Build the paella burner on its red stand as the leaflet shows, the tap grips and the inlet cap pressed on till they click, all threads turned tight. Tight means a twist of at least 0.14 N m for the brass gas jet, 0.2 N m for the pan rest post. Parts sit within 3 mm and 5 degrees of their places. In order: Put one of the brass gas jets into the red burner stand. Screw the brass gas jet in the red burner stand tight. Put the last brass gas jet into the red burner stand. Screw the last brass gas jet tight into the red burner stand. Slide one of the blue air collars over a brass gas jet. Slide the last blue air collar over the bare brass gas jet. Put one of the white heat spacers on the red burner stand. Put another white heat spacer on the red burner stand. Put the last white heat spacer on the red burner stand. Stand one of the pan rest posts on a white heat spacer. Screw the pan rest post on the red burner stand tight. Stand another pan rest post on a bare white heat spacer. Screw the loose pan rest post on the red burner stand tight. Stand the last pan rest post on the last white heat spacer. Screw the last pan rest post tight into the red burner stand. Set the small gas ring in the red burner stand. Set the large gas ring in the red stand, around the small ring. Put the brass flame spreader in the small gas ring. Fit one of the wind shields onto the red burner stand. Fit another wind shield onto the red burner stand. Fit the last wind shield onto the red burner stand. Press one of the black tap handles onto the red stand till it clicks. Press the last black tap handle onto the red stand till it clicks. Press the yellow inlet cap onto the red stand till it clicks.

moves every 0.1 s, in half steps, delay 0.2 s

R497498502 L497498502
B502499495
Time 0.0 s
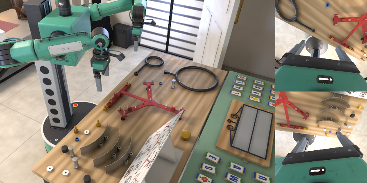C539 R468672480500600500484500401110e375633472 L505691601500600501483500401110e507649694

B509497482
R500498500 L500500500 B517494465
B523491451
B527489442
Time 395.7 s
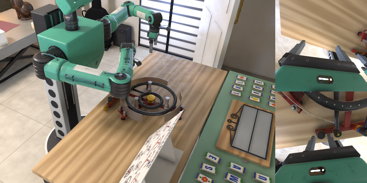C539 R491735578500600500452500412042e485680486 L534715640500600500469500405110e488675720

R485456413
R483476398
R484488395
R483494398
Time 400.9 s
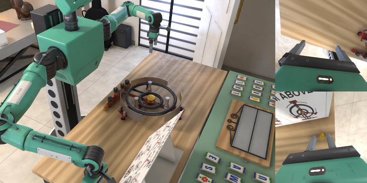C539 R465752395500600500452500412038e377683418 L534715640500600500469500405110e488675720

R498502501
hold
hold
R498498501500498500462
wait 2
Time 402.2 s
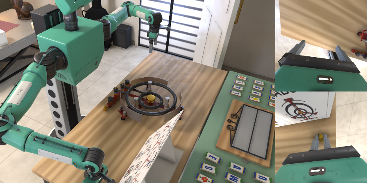C539 R465754395500600500453500412017e377684418 L534715640500600500469500405110e488675720

R499424510e493474499
R497414524
R497428554500502500500
R497450583
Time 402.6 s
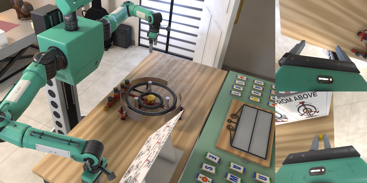C539 R465739397500600500453500412017e375679418 L534715640500600500469500405110e488675720

R495472600
R495486605
R495494605
R495498605
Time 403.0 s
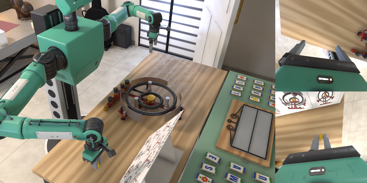C539 R464731418500600500453500412017e372678419 L534715640500600500469500405110e488675720

R494500608
R495500609500500500500e520496496
R497500608
R496500607
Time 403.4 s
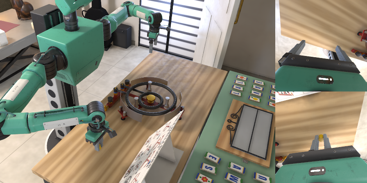C539 R464731441500600499452499412017e374678419 L534715640500600500469500405110e488675720

R495500605502500499500
R496500607
R496500607
R496500607e577500499
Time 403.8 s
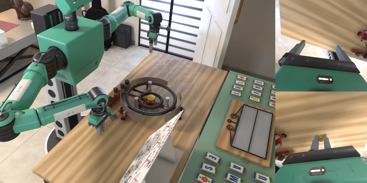C539 R463731461500600499452500412017e380679418 L534715640500600500469500405110e488675720

R496500607
R495498605
R495500605
R495502605
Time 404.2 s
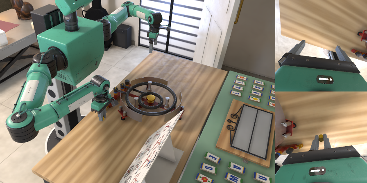C539 R463731485500600500452500412017e397679418 L534715640500600500469500405110e488675720

R495504605499500498500
R496510602
R496520593
R496530577e587520544
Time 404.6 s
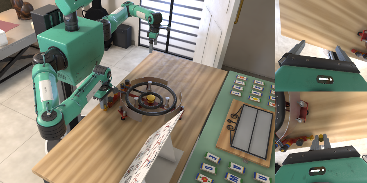C539 R462733511500600499452499412017e430682426 L534715640500600500469500405110e488675720

R495536546e547524529
R496534518
R495520503
R497506499
